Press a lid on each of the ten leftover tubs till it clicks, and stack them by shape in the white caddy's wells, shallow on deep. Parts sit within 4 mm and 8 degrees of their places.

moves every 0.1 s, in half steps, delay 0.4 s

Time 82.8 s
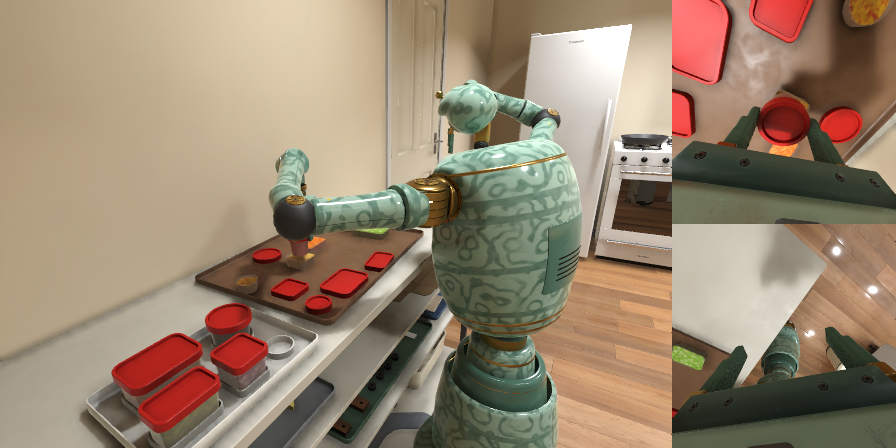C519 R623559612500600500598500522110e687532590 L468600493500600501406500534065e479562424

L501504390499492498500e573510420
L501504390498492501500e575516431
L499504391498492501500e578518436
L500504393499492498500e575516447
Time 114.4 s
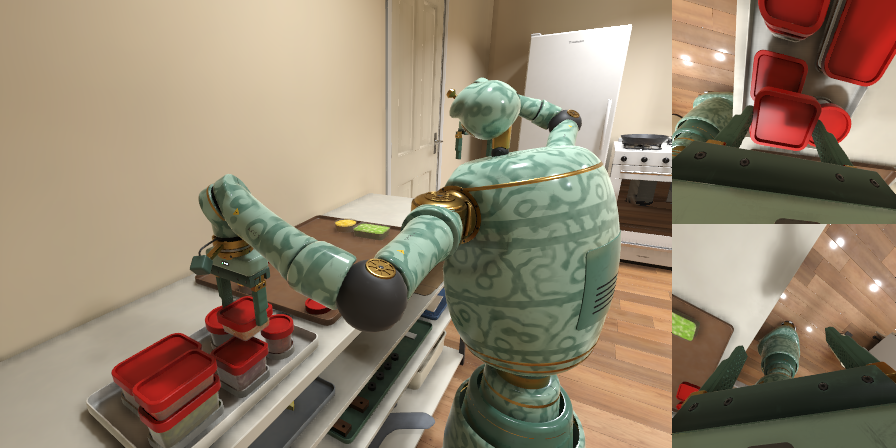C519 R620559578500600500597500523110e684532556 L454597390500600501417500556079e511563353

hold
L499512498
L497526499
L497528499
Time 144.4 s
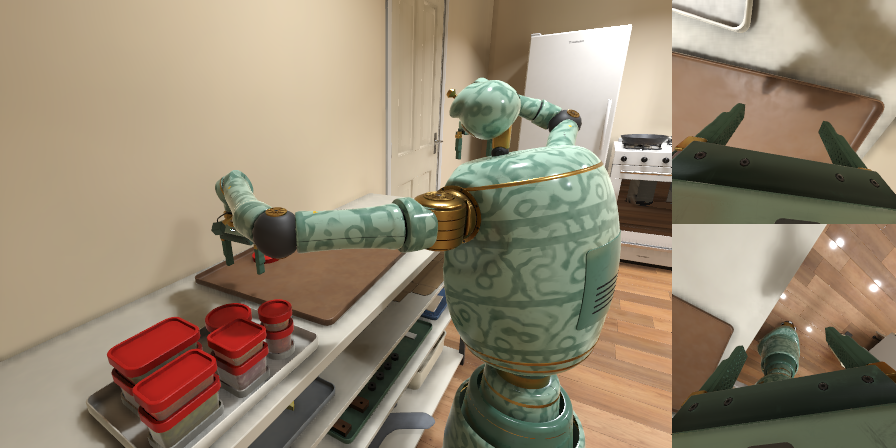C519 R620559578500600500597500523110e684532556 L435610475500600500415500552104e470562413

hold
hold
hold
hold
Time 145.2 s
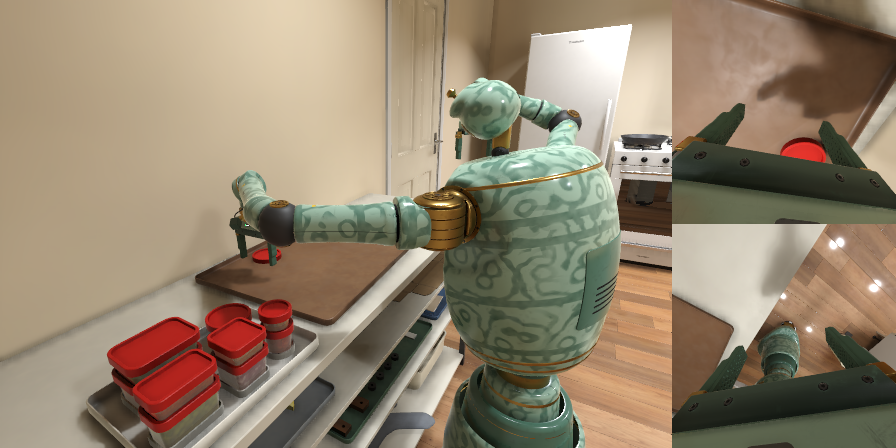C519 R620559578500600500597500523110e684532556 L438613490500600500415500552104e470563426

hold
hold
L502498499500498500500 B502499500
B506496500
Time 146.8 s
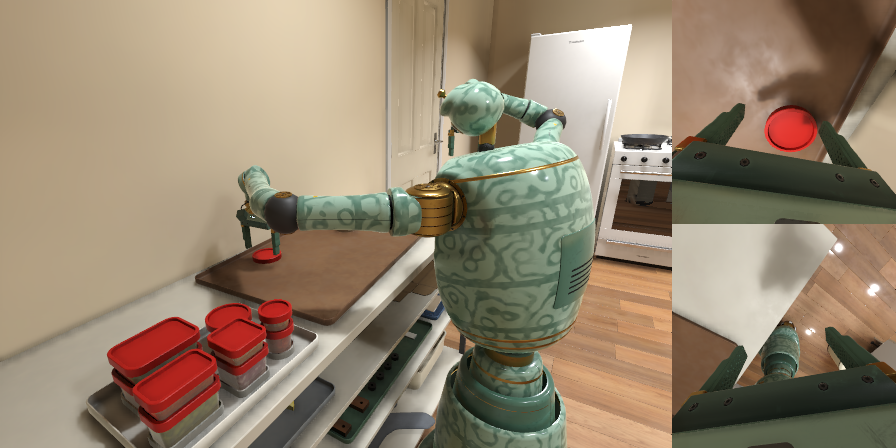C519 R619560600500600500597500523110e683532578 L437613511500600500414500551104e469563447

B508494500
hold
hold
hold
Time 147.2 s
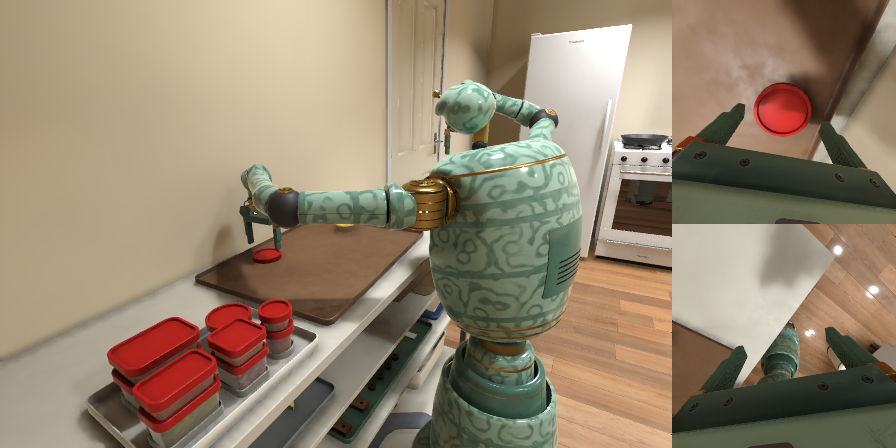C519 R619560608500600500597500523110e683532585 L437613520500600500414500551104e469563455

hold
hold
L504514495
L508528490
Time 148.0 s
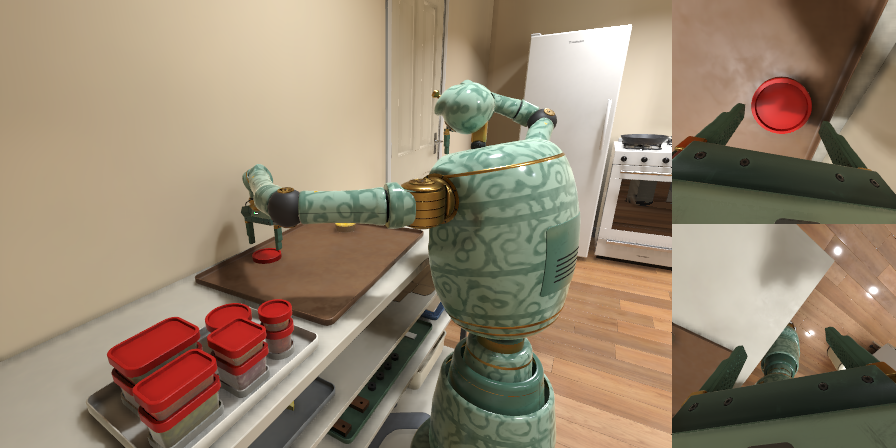C519 R619559610500600500597500523110e683532587 L438616520500600500414500551104e469564456

L502516499
hold
hold
L502498499500500500460
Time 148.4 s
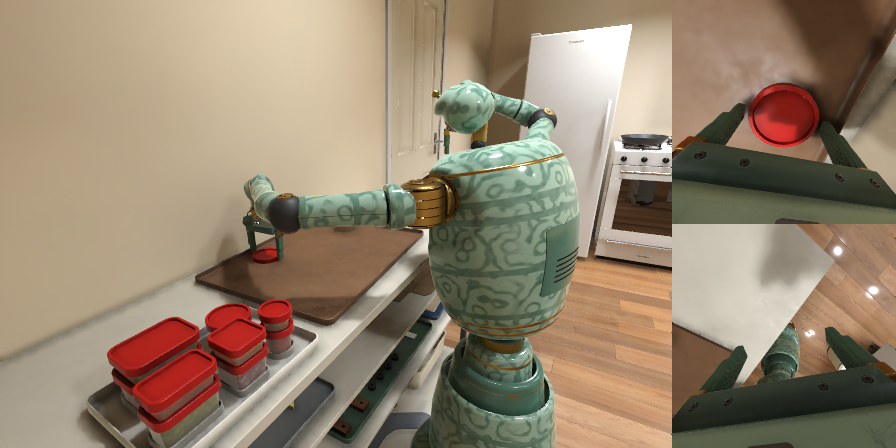C519 R619560610500600500597500523110e683532587 L438623520500600500414500551104e469567456

L500500500500500500460
L499500498500500500460
L502498499500500500490
L502498499500500500490
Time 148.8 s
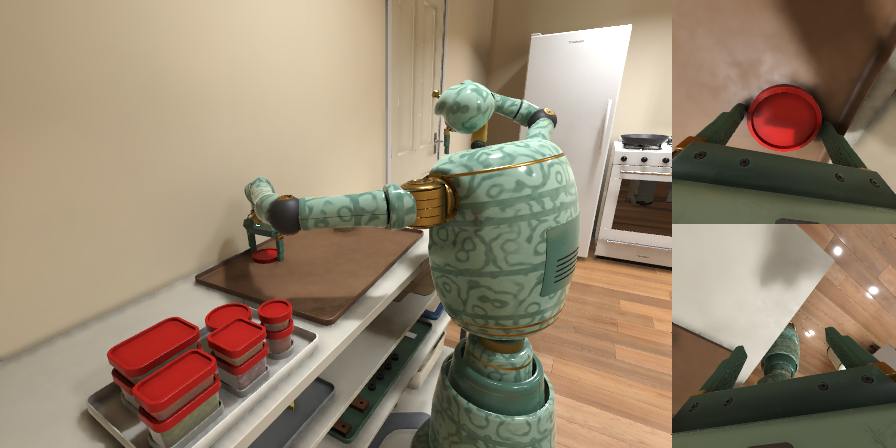C519 R619559610500600500597500523110e683532587 L438623520500600500414500551104e469567455

L500498500500500500490
hold
hold
hold
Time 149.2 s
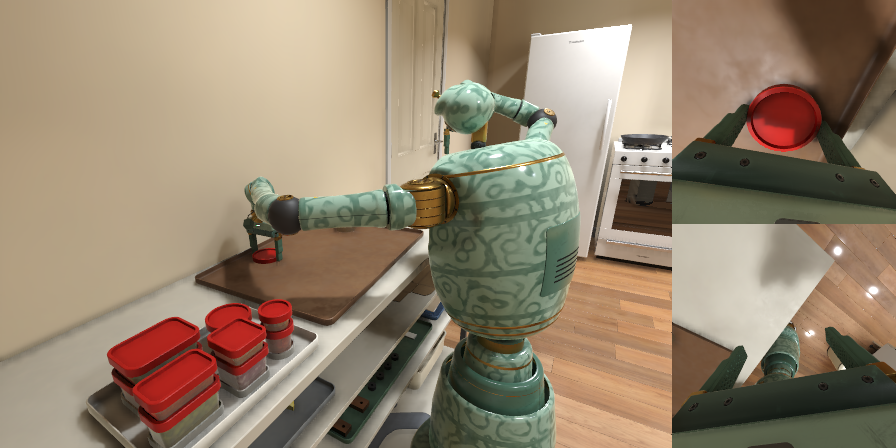C519 R619559610500600500597500523110e683532587 L438623520500600500414500551093e469567455

hold
hold
L504476502
L510456508502500499500
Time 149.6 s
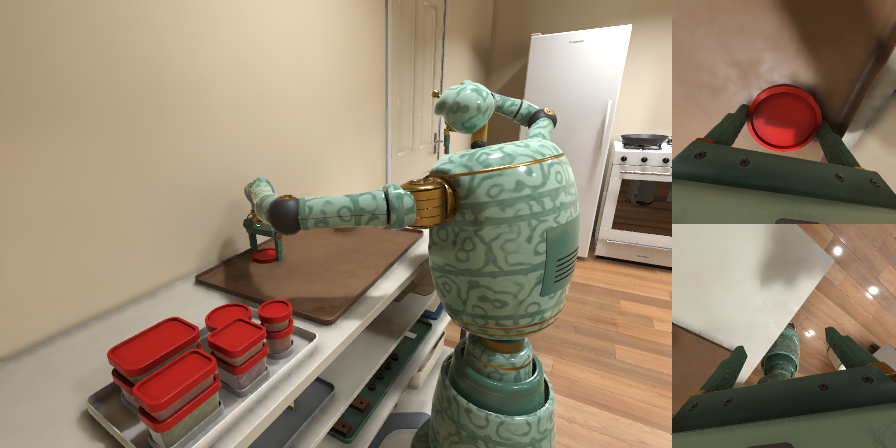C519 R619559610500600500597500523110e683532587 L438623520500600500414500551093e469567456

L527456523
L543472541
L559482559
L567488568
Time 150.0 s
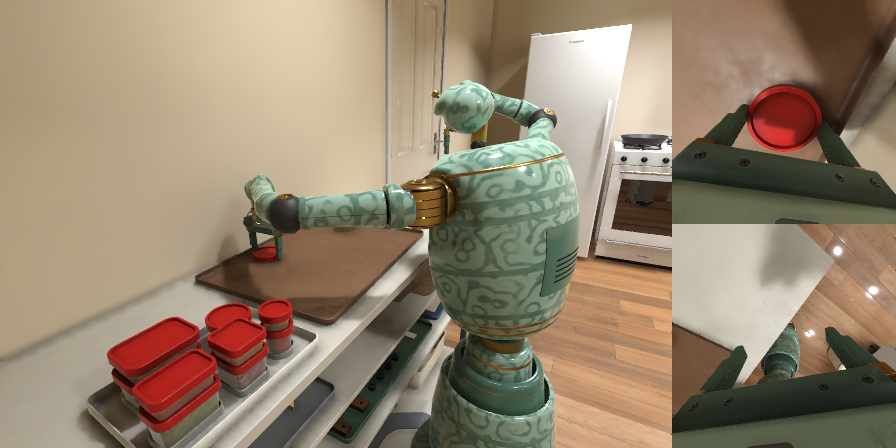C519 R619559610500600500597500523110e683532587 L438620520500600500414500551093e469567456

L573488574
L575490573
L574492571
L572490572
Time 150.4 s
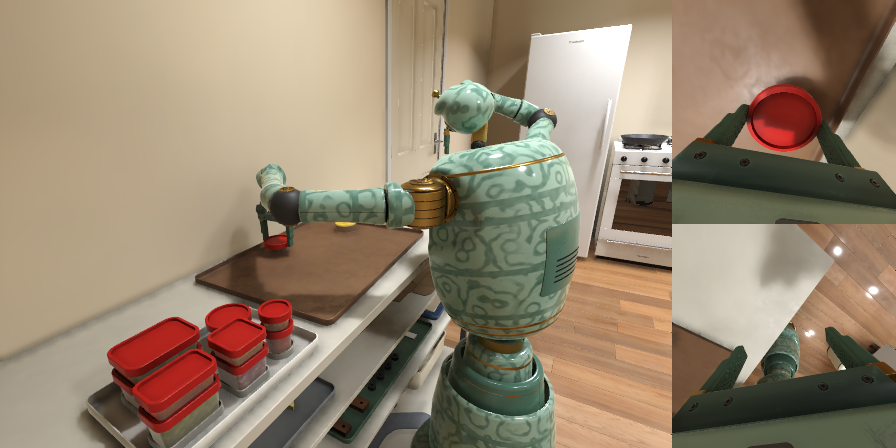C519 R619560610500600500597500523110e683532587 L448615531500600500414500551093e469564461

L572488572
L572490572
L572490572
L572490572
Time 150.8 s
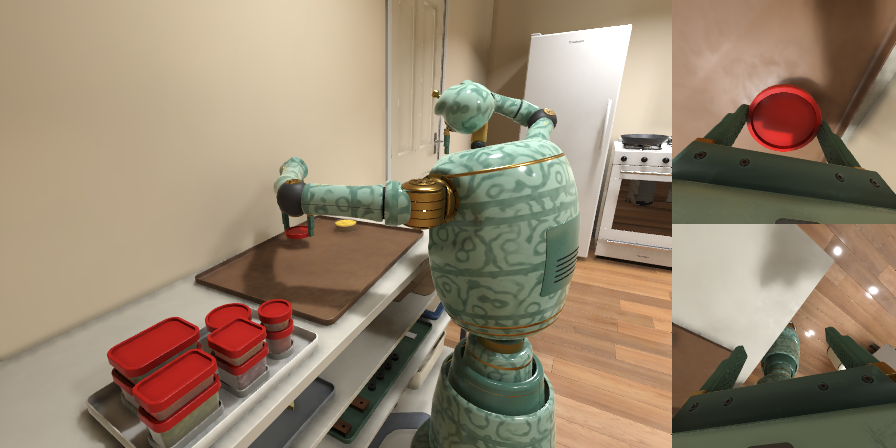C519 R619559610500600500597500523110e683532587 L465612549500600500414500551093e472561478

L574490571
L574490571e551486572
L571490571e558486572
L570490569
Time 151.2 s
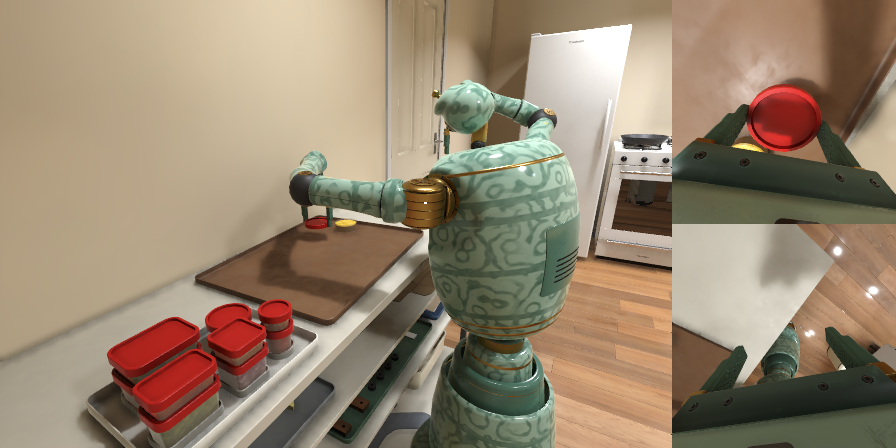C519 R619559610500600500597500523110e683532587 L479611563500600500414500551093e477560490

L559492559
L545492545
L525494524
L507498507500502500500
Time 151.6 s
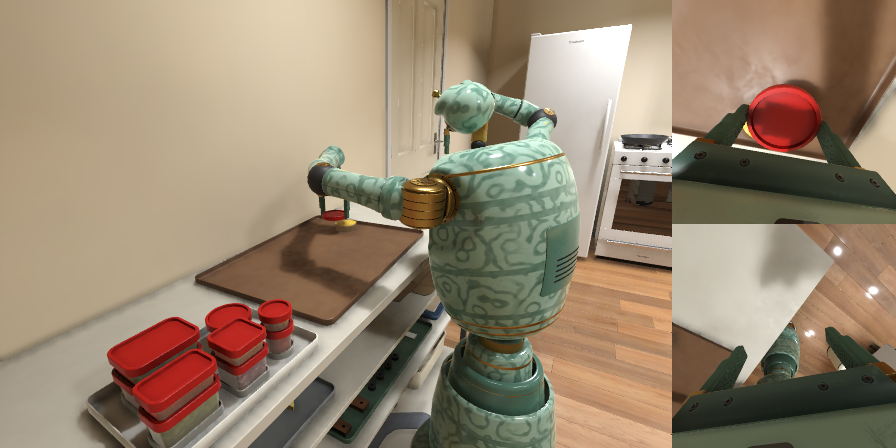C519 R619559610500600500597500523110e683532587 L496609581500600500414500551093e492557509

hold
hold
L499502479
L500506462
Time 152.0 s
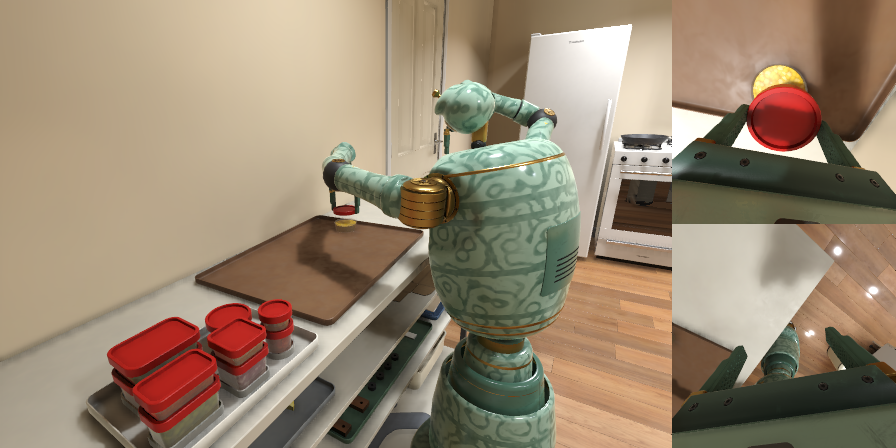C519 R619560610500600500597500523110e683532587 L502608587500600500414500551093e499557515

L499512465
L499520477
L501528487
L501530494
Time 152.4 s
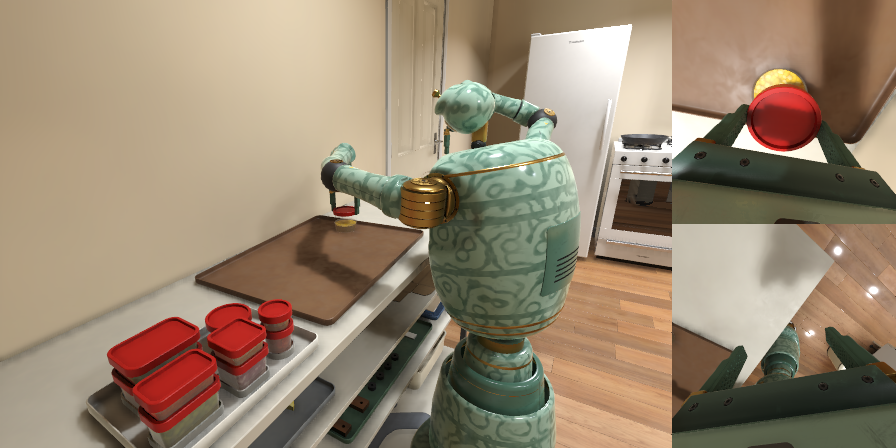C519 R619560610500600500597500523110e683532587 L502609585500600500415500552093e498557514

L499528498
L500526500
L502524499
L502526499
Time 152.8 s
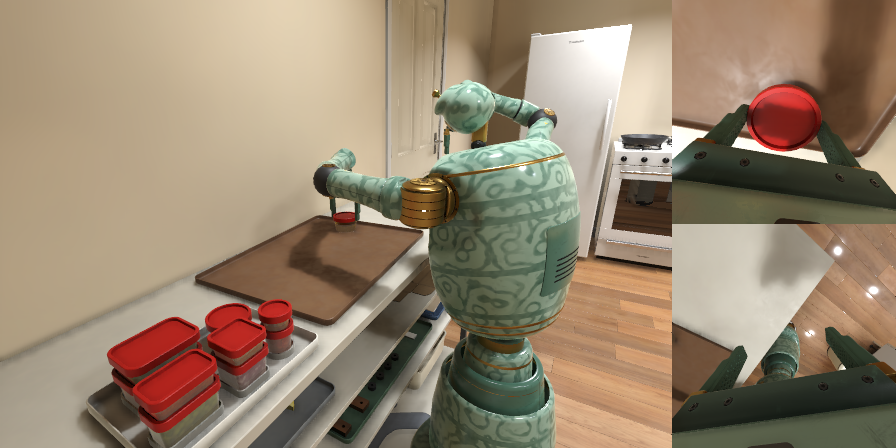C519 R619560610500600500597500523110e683532587 L502614580500600500415500552093e492560510

L502528499
hold
hold
hold
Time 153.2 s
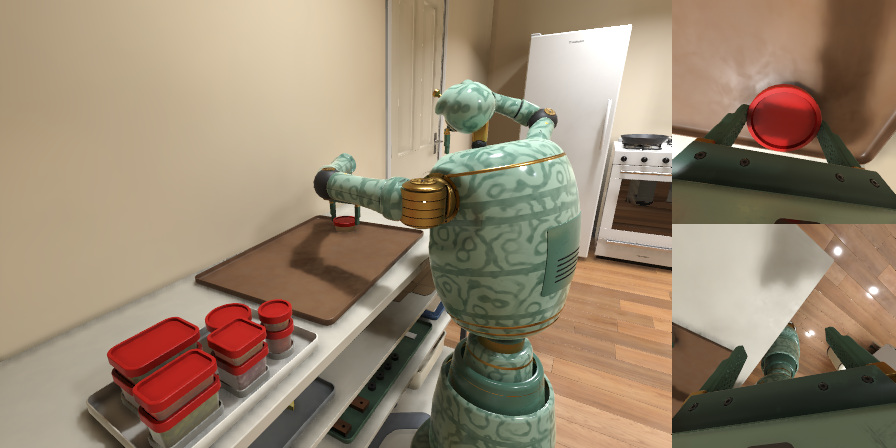C519 R619559609500600501597500523110e683532587 L502617581500600501415499552093e492562510

L502500499
L501478497
L495458484
L489448464
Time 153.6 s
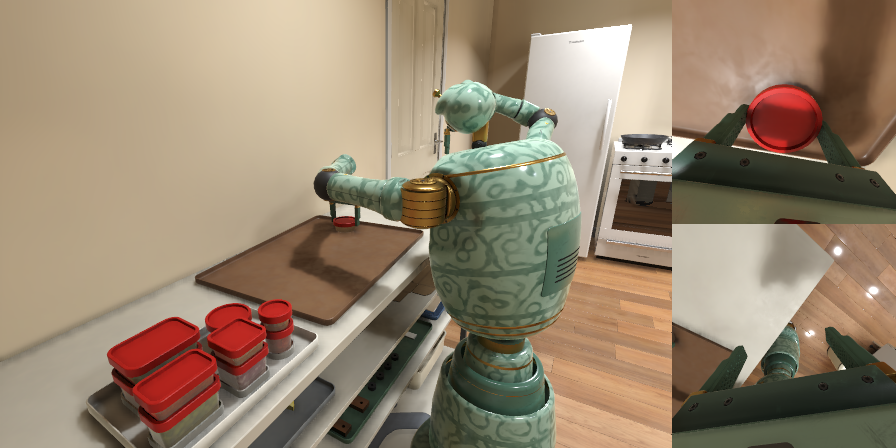C519 R619559609500600500597500523110e683532587 L502618581500600501415499552093e492562510

L478462436
L466480413
L460490400
L461490394
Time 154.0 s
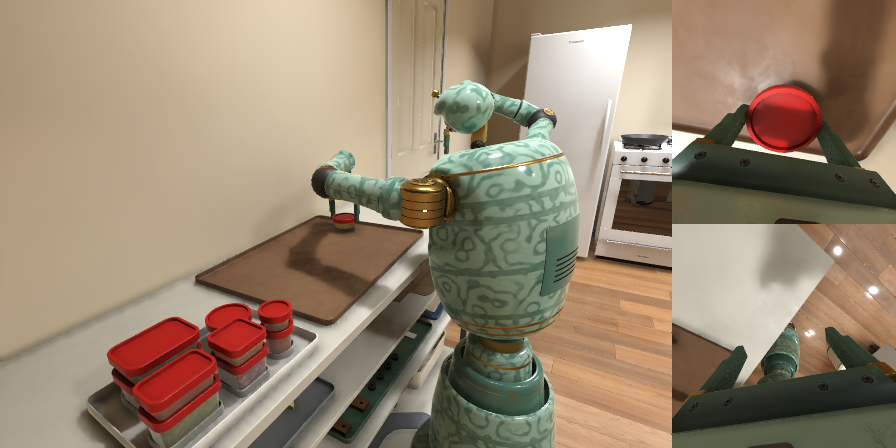C519 R619560610500600500597500523110e683532587 L501613579500600500415500552093e491560508

L463490393
L460490393
L458490394497502499500
L461490394
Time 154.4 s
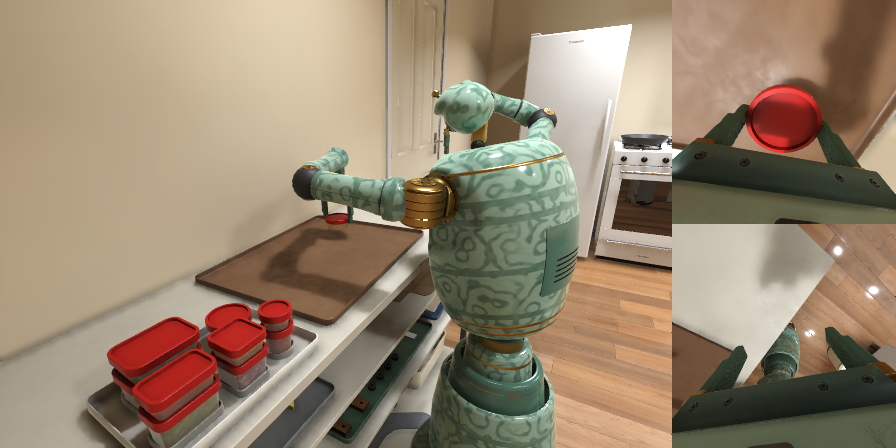C519 R619559610500600500597500523110e683532587 L494608560500600501415499552093e479556493

L461490394
L460490393
L460490393
L458490394500502500500
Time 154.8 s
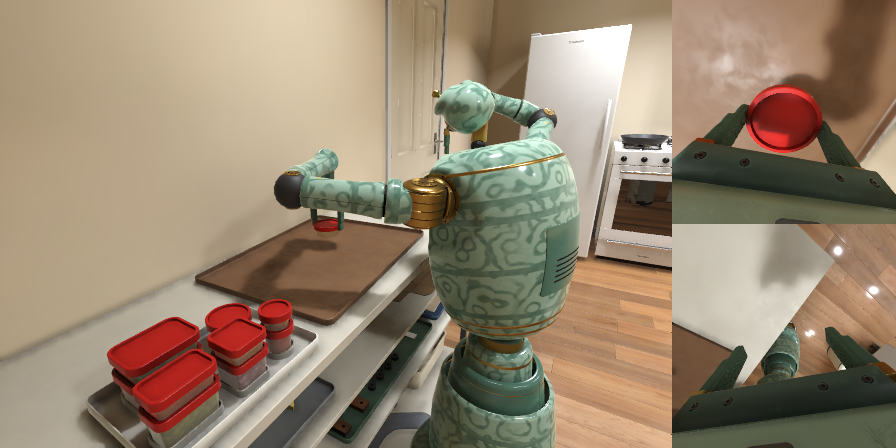C519 R619559610500600500597500523110e683532587 L485606534500600501415500553093e470556465

L461490394
L460490393
L461490394
L461490394
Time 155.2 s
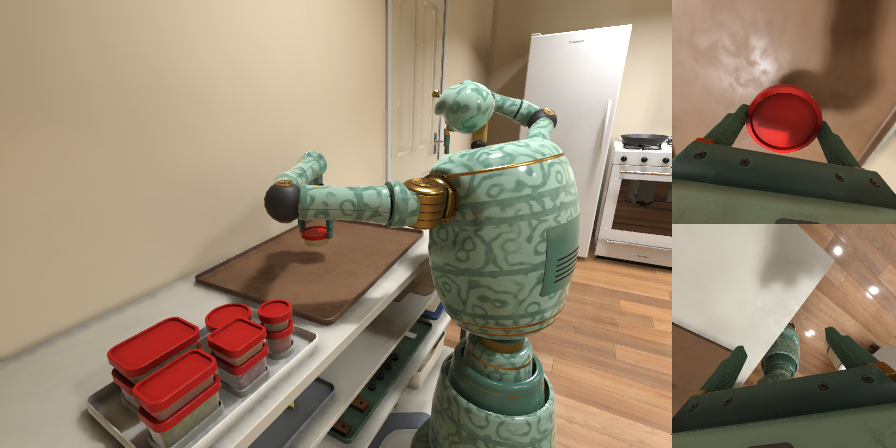C519 R619559610500600500597500523110e683532587 L478605515500600501415500553093e469557447

L461490394
L458490394498502501500
L458490394
L460490393e548518434
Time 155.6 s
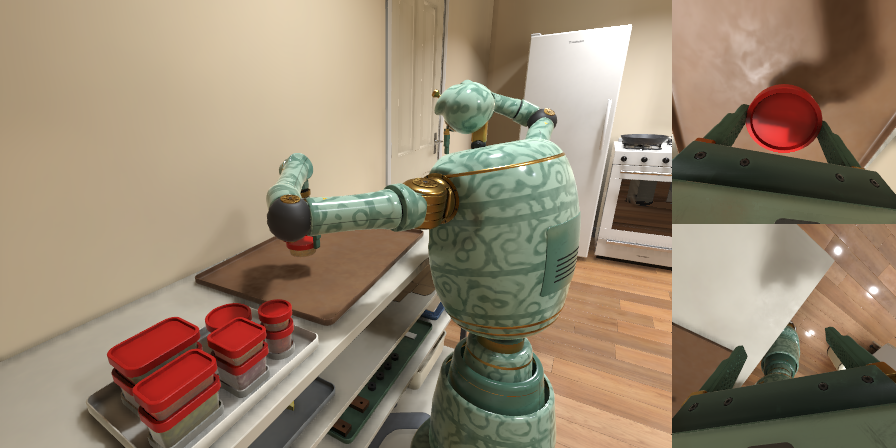C519 R619559610500600500597500523110e683532587 L469603489500600501416500554093e477560419

L460490393e547522444
L460490393e547522451
L461490394
L461492394498502501500
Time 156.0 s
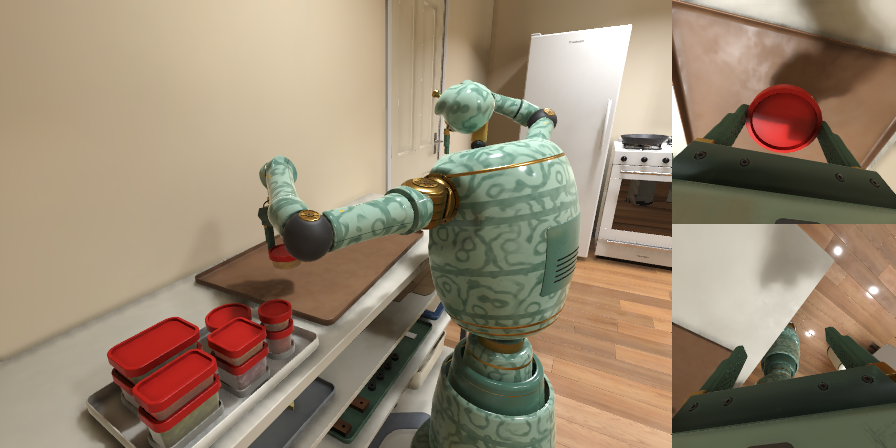C519 R619559610500600500597500523110e683532587 L462601470500600501416500554093e485562406

L460492393e541492467
L460494393e533484474
L460494393e529488479
L460494397
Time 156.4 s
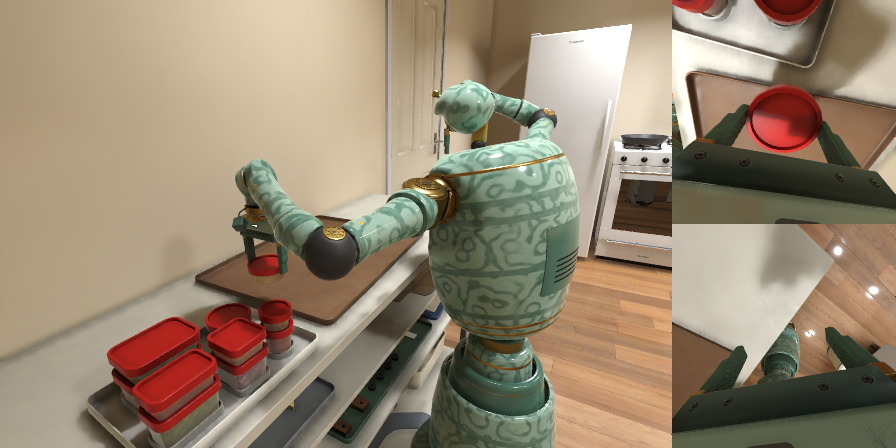C519 R619559610500600500597500523110e683532587 L454600447501600501416500555093e495567395

L466494410
L474496429e508496495
L486496459
hold
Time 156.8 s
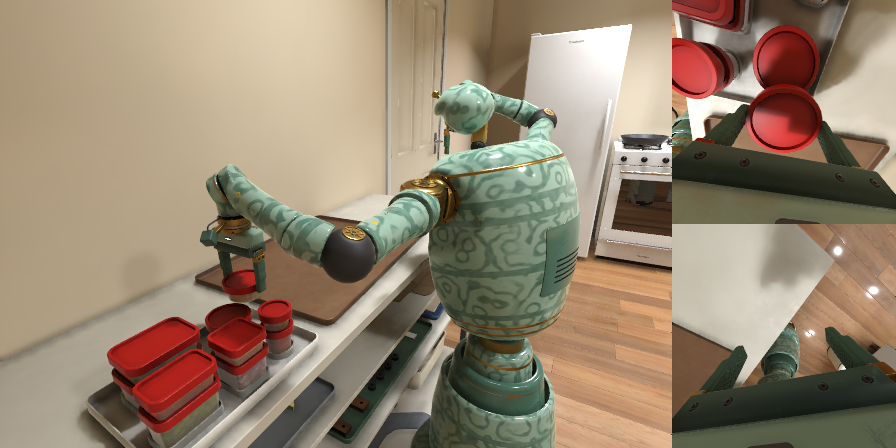C519 R619560610500600500597500523110e683532587 L445598425501600501417500555093e502565389

L499498498
hold
L500500500500502500500
hold
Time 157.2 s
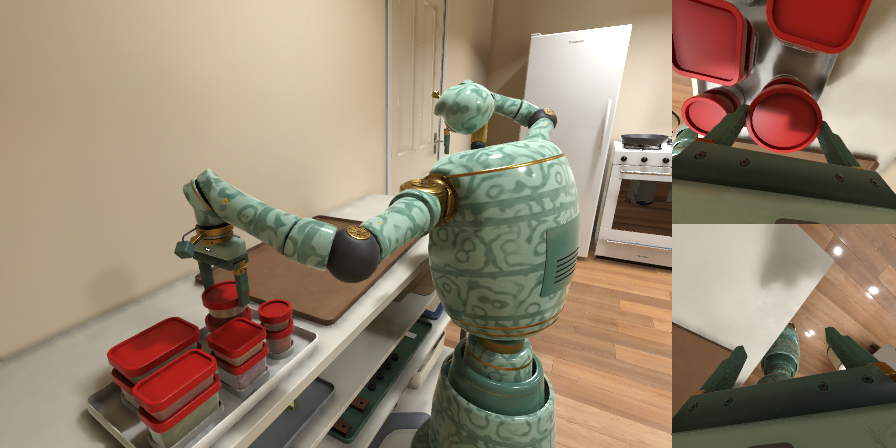C519 R619559610500600500597500523110e683532587 L441598412500600501416500555093e504565388

L500506500
L499518503
L498526501
L498526501
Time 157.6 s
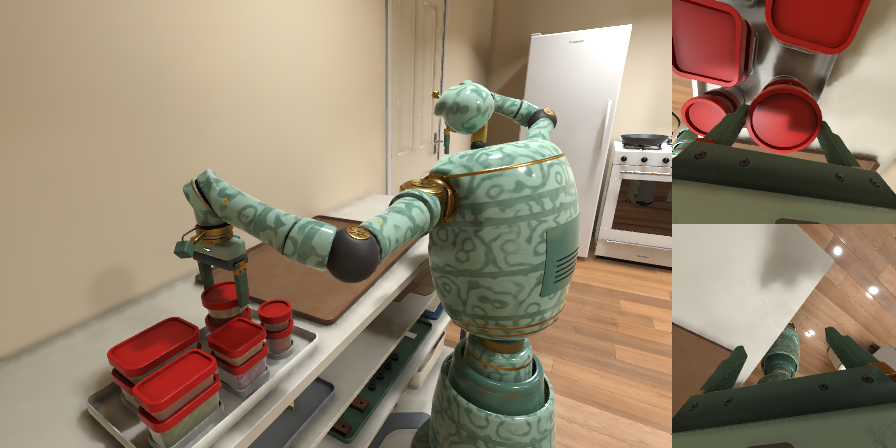C519 R619559610500600500597500523110e683532587 L441598412500600500417500556093e504565388

L500518500
L500508500
hold
hold
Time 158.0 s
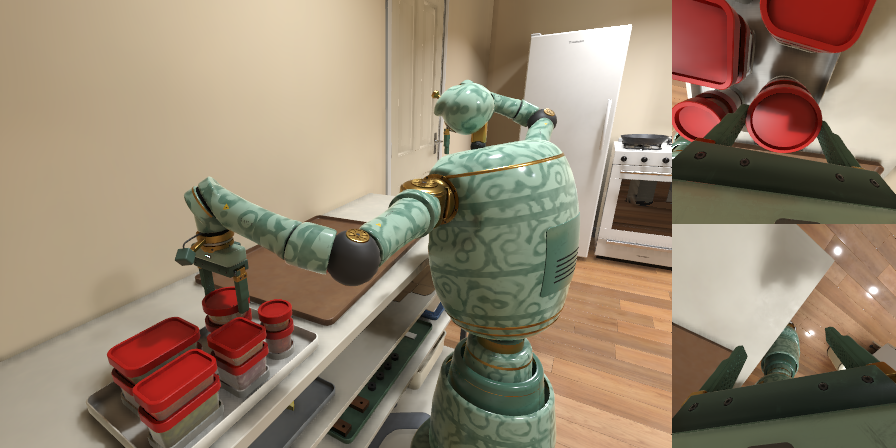C519 R619559610500600500597500523110e683532587 L440602413500600500417500556093e504566388

L502508499498500501511
hold
hold
L500498500
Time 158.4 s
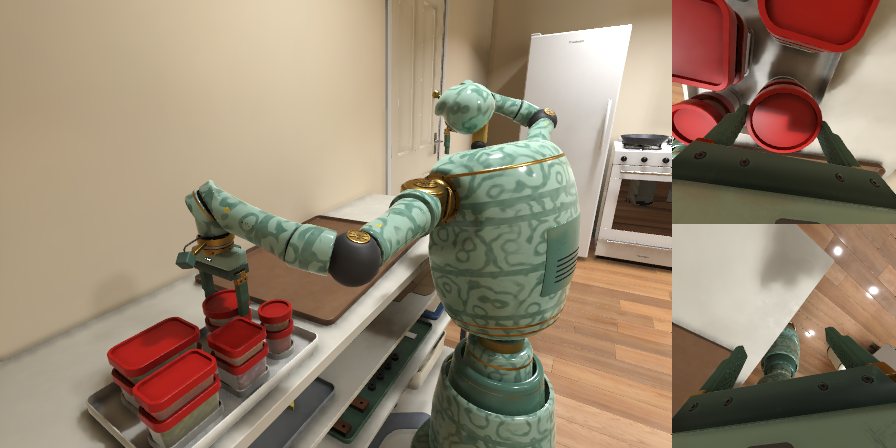C519 R619560610500600500597500523110e683532587 L440603413500600500417500556093e504567388

hold
hold
hold
L502476499
